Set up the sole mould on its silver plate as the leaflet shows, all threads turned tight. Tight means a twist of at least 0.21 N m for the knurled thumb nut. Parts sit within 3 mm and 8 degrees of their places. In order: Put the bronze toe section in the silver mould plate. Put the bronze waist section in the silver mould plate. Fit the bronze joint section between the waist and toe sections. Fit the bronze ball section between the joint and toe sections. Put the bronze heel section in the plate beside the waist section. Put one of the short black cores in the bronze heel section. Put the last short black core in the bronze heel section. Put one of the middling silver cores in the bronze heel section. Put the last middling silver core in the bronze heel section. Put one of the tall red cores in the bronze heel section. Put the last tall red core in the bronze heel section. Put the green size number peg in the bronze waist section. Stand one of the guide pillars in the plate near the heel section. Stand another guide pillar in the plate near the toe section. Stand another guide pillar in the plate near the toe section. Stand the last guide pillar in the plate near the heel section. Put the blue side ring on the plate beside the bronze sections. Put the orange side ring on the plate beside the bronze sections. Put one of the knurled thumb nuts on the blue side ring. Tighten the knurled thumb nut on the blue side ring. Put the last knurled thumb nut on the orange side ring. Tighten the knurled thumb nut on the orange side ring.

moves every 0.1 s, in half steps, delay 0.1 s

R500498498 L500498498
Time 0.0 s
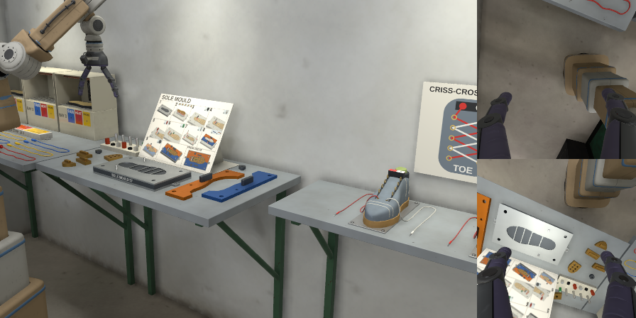C516 R373566695500600500404500529126t500426646i500574647e387483642 L204581731500600500596500471126t500575646i500426647e161486706

R500502498 L500502498
R500516498e486504501 L500516498e510506497
R498534496e480514497 L498534498e514518493
R498546496e482526499 L498548496e514530495
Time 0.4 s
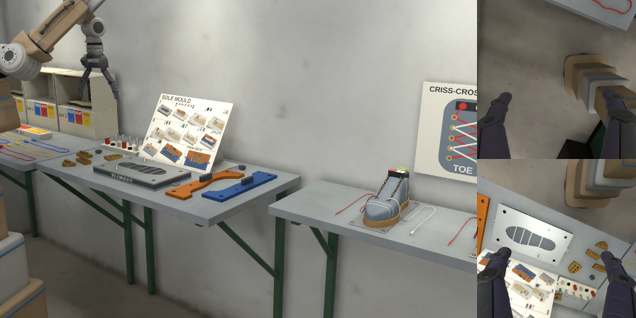C516 R373569695500600500404500529126t500426646i500574647e387483643 L204584731500600499596500471126t500575646i500426647e162486706

R500550498e488532503 L500550496e512534501
R500546498e490534503 L500546498e510536501
R500542498e492536501 L500540498e506538500
R498538496e490534501 L500538498e506536498
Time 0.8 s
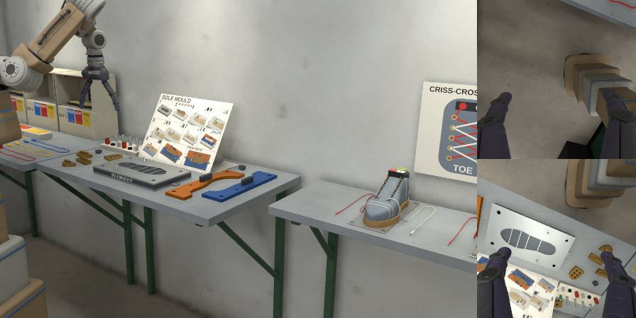C516 R373579695500600500404500529126t500426646i500574647e384490642 L204594731500600499596500471126t500575646i500426647e165493705

R500530496e488530499 L500530498e506532494
R500514498e486520497 L498516498e505520490
R500502498e492506501
hold
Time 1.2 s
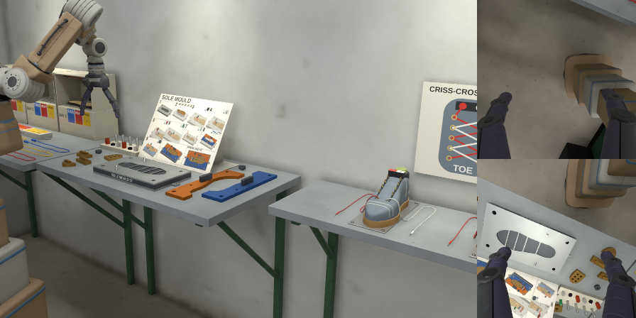C516 R373585695500600500404500529126t500426646i500574647e381496641 L204600731500600500596500471126t500575646i500426647e165499703

L500498498
hold
hold
B501496497
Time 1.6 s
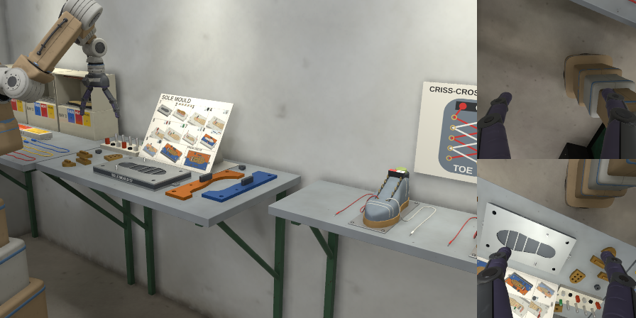C516 R373585695500600500404500529126t500426646i500574647e381495641 L204600731500600499596500471126t500575646i500426647e166499704

B503489492
B505479485
B506470479
B508460472
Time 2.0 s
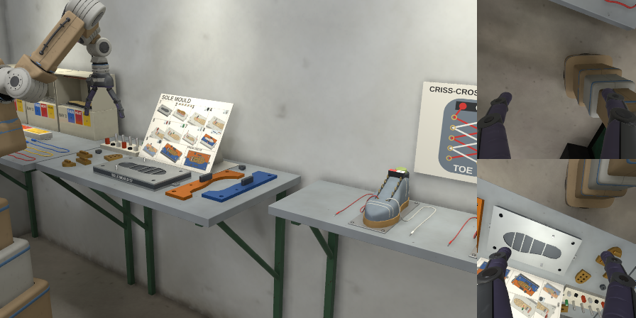C516 R383585690500600500405501532126t500426646i500574647e389496636 L215600733500600499594500467126t500575646i500426647e176499707

B510452466
B511446461
B512440457
B512434453
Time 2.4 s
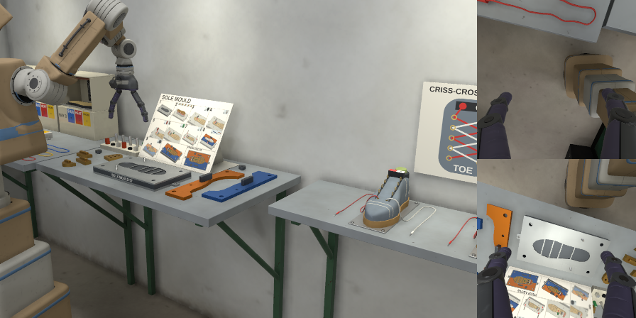C516 R410585675500600500410500543126t500426646i500574647e410495620 L248600736500600499590500457126t500575646i500426647e206499714

B513431451
B513429450
B513429450
B513430450
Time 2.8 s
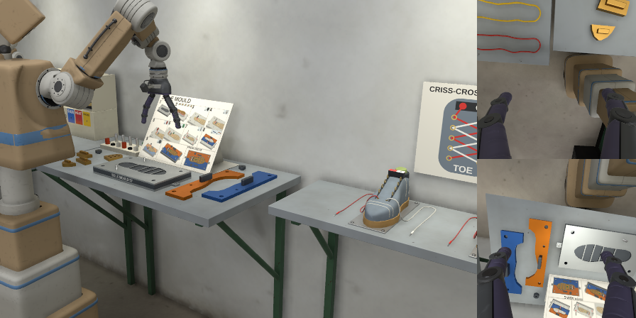C516 R439585653500600500416500554126t500426646i500574647e429495602 L286600734500600499584500446126t500575646i500426647e236499717

B513433452
B512437455
B511443460
B510450465
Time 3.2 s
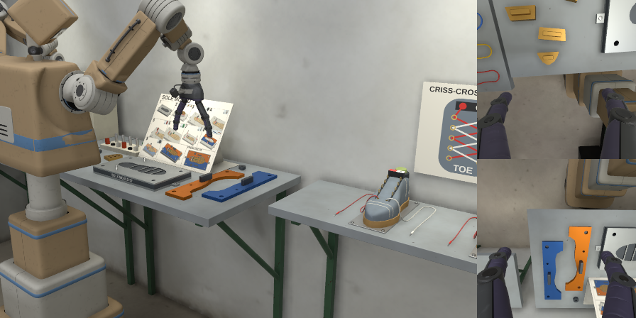C516 R467585626500600500424500565126t500426646i500574647e450495576 L327600727499600500576500435126t500575646i500426647e275499717

B509458470
B507467476
B505475482
B503484489
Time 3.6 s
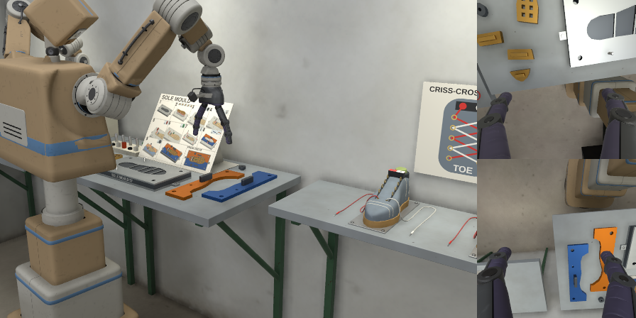C516 R482585607500600500430500571126t500426646i500574647e464495556 L351600719499600500570500429126t500575646i500426647e304499714

hold
hold
hold
hold
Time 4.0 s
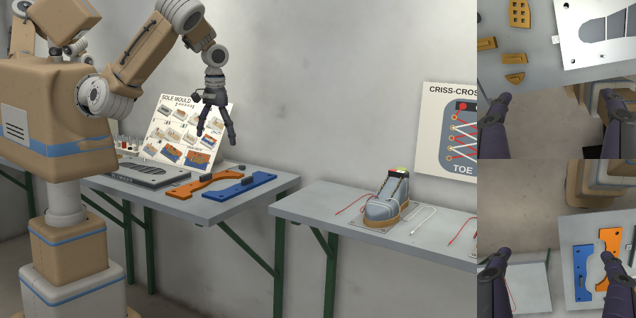C516 R483585605500600500430500572126t500426646i500574647e465495554 L353600719500600500569500428126t500575646i500426647e306499713

hold
hold
hold
hold
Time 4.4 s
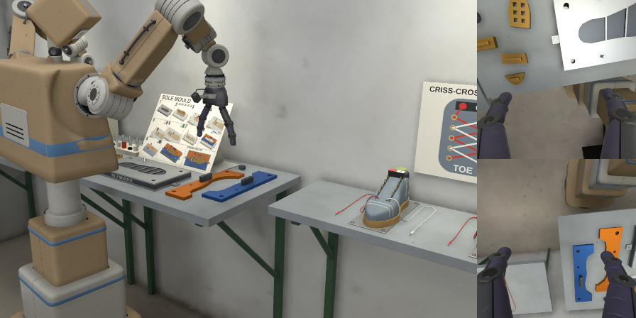C516 R484585605500600500430500572126t500426646i500574647e465495554 L353600718499600500570500428126t500575646i500426647e306499713

L488508505500484500500t500492500i500509500e493516515
L479518511500470500500t500488500i500512500e482532525
L473524514500462500500t500489500i500511500e480534525
L473524516500460500500t500491500i500511500
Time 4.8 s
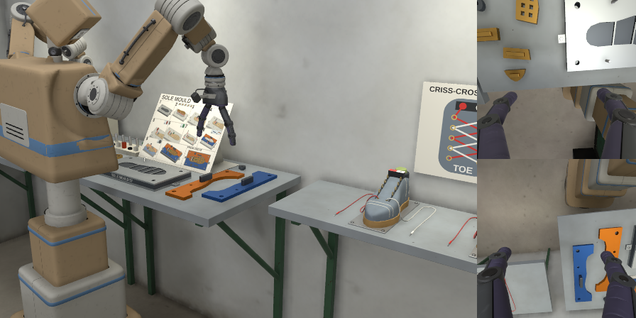C516 R483585605500600500430500571126t500426646i500574647e465495554 L351603720500600499579500439113t500565646i500436647e304502716

L473524516500460500500t500493500i500511500
L473526516502460500500i500511500
L473526514502458500500t500495500i500511500
L475524514500460500500t500494500i500511500
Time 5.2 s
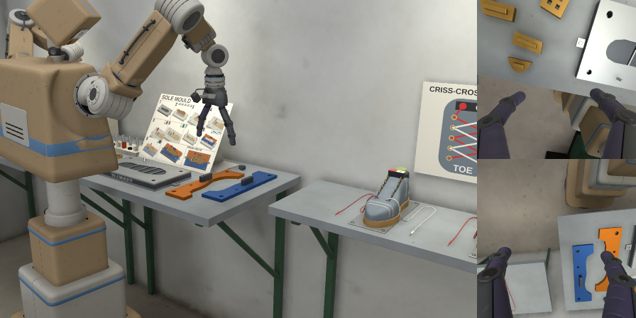C516 R483585605500600500430500571126t500426646i500574647e465495554 L345608724500600499593500464092t500557646i500448647e299508719

L475524516500460500500t500493500i500511500
L473524516502460500500t500492500i500511500
L471526514502460500500t500492500i500511500
L473526514500460500500t500492500i500505500
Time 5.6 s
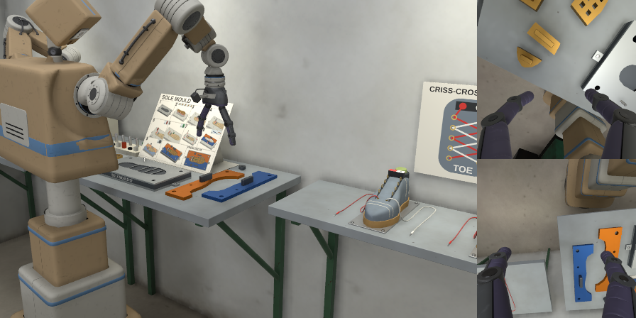C516 R483585605500600500430500571126t500426646i500574647e465495554 L339615728500600500600500496069t500547646i500462647e294514721

L475526514500460500500t500492500i500505500
L475524516502460502500t500492500
L473526516502458502500t500500499
L473526514500460500500t500491499i500515497
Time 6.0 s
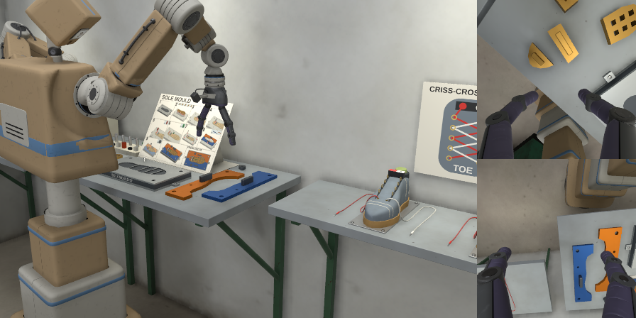C516 R483585605500600500430500571126t500426646i500574647e465495554 L335620731500600500598500522056t500539646i500466647e291518722

L473528514500460500500t500495500i500501500
L473526516502460500500t500488499i500514497
L473528514502460500500t500499500i500493501
L475528514502460500500
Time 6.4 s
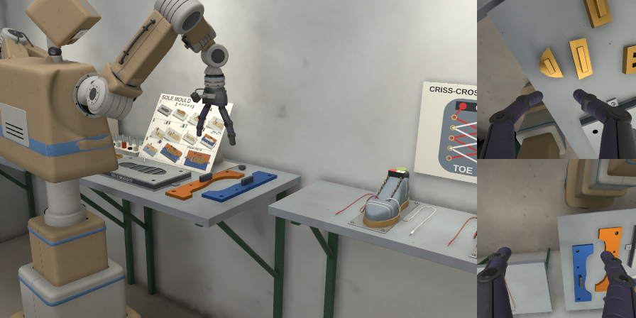C516 R483585605500600500430500571126t500426646i500574647e465495554 L328627735500600500585500553038t500530645i500476645e285526723

L475530514500460500500
L475532514500460500500
L477534512500468502500
L482534507502476502500
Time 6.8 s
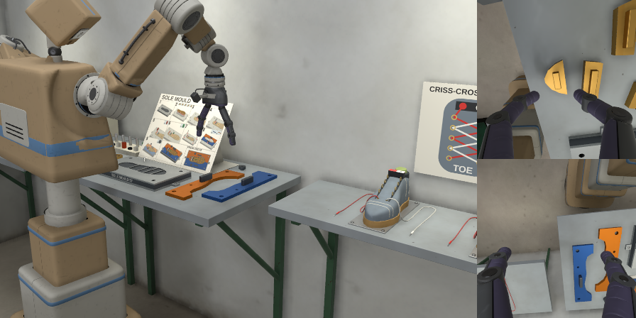C516 R483585605500600500430500571126t500426646i500574647e465495554 L324634738500600499569500572049t500533646i500467647e283531723

L490520503502486500500
hold
hold
hold
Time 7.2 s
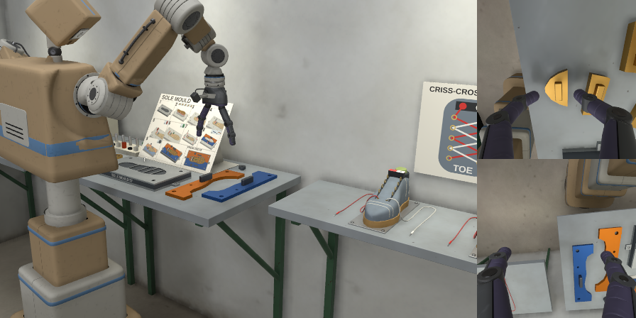C516 R483585605500600500430500571126t500426646i500574647e465495554 L322638739500600500563500578050t500533646i500467647e282534724

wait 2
L500494496
hold
L500494496
hold
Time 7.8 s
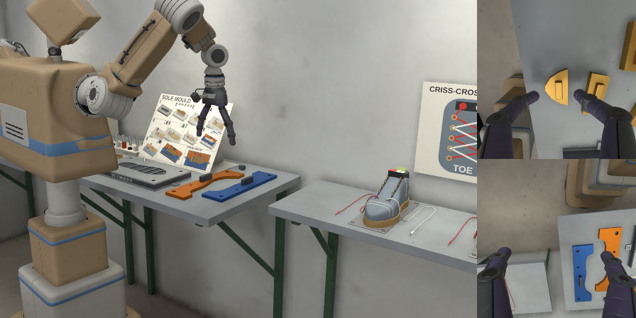C516 R483585605500600500430500571126t500426646i500574647e465495554 L322637738500600500563500578050t500533646i500467647e282534724

hold
L500508498
L500520498
L500526496
L498524496
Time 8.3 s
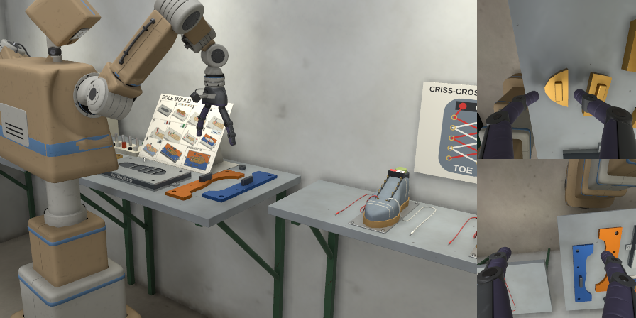C516 R483585605500600500430500571126t500426646i500574647e465495554 L323640738500600500563500578050t500533646i500467647e283535724

L500516498
L500510498
hold
hold
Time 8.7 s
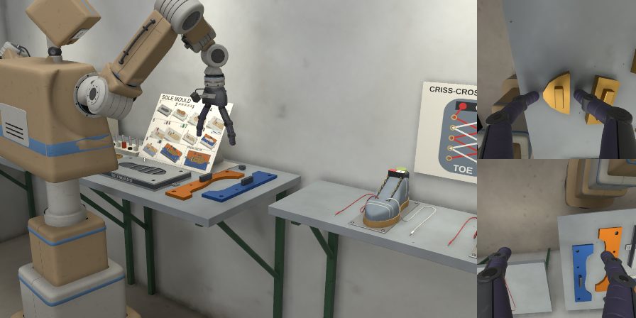C516 R483585605500600500430500571126t500426646i500574647e465495554 L323644738500600500563500578050t500533646i500467647e284537726

hold
Lt500496500i500505500
hold
Lt500495500i500505500
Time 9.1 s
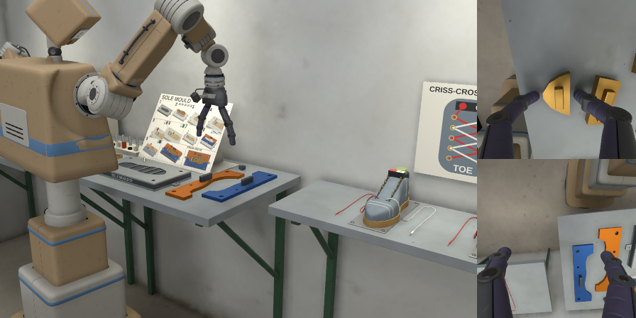C516 R483585605500600500430500571126t500426646i500574647e465495554 L323644738500600500563500578046t500532646i500469647e284537726

Lt500496500i500505500
Lt500496500i500505500
Lt500496500i500505500
Lt500500501i500501500
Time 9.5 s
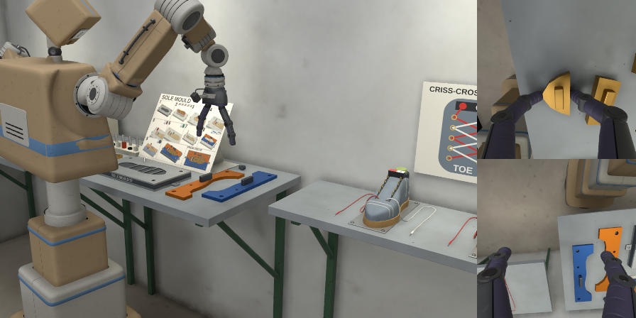C516 R483585605500600500430500571126t500426646i500574647e465495554 L323644738500600500563500578036t500527646i500474647e284537726

Lt500492498i500512496
Lt500484494i500524491
Lt500478491i500532486
L500490498i500531487
L504474496t500479492i500532487
L517456489500496500500
L535442482500490500500
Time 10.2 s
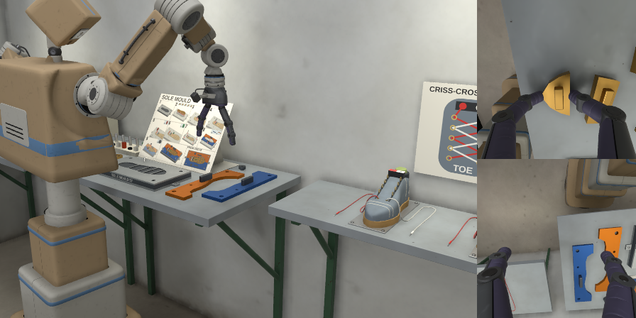C516 R483585605500600500430500571126t500426646i500574647e465495554 L323642738500600500562500578032t500525645i500476646e284535725

L548434473500488500500
L558428470500486500500
L564428468500484500500
L564432466498482500500
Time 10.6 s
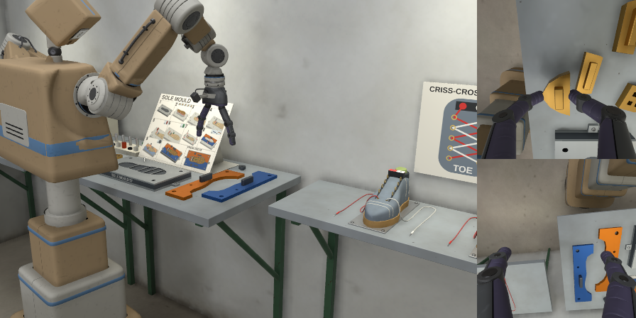C516 R483585605500600500430500571126t500426646i500574647e465495554 L333630734500600500556500583032t500525645i500476646e289527726

L564434466498482500500
L562438468500484500500
L554446472500486500500
L543458477498490498500
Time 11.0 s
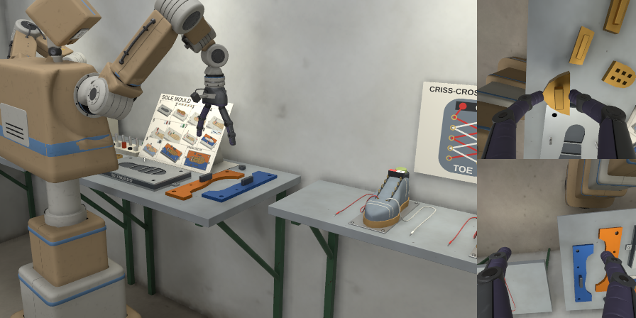C516 R483585605500600500430500571126t500426646i500574647e465495554 L346617728499600501545500589032t500525645i500476646e301515725

L525474486498494498500
L510486493
hold
hold
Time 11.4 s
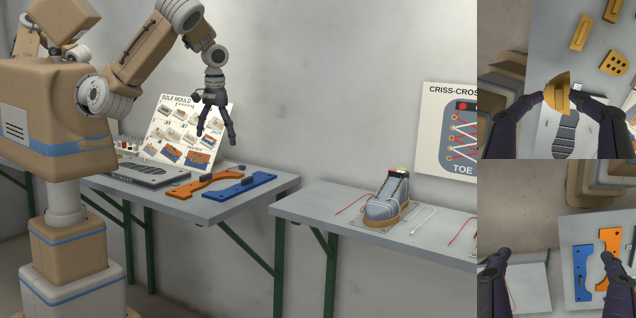C516 R483585605500600500430500571126t500426646i500574647e465495554 L352612725500600500541500591032t500525645i500476646e306511723

hold
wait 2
L498498498
hold
hold
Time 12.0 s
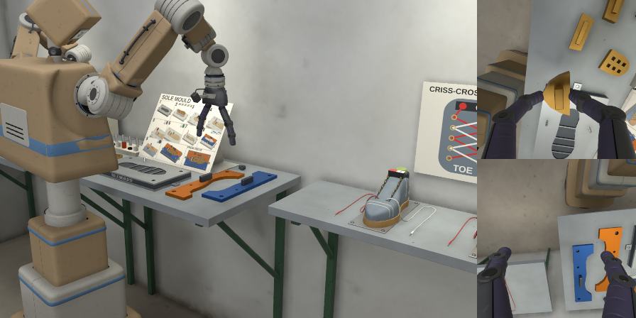C516 R483585605500600500430500571126t500426646i500574647e465495554 L352612725500600500541500591032t500525645i500476646e306511723

hold
B500499497
B499497487
B498494474
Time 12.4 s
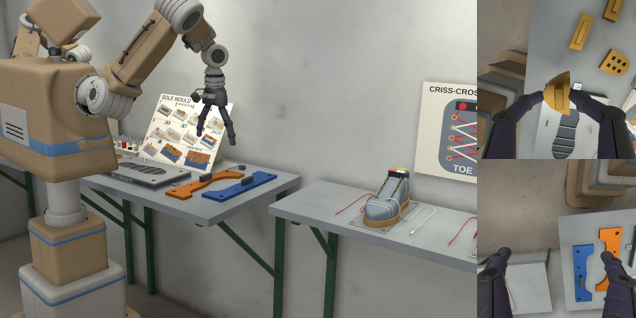C516 R483585604500600500431500572126t500426646i500574647e465495554 L353612725500600500541500591032t500525645i500476646e306511723

B497490460
L502494496 B496487447
B496486437
B495484429
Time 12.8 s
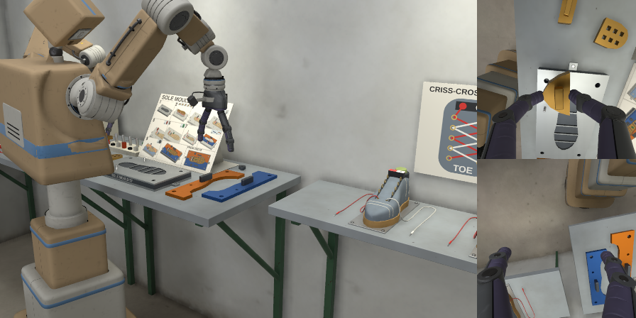C516 R484585581500600500442500582126t500426646i500574647e457495534 L373612720500600500555500584032t500525645i500476646e327511726

B494482424
B494482423
B494482424
B495483429
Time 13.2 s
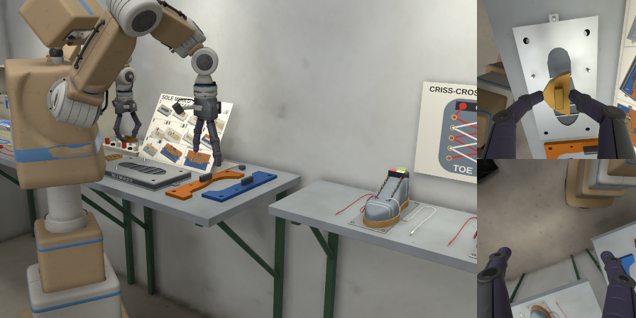C516 R479585553500600500459500591126t500426646i500574647e446495514 L397612710500600500570500572032t500525645i500476646e349511725

B495485434
B496488445
B497490456
B498493471
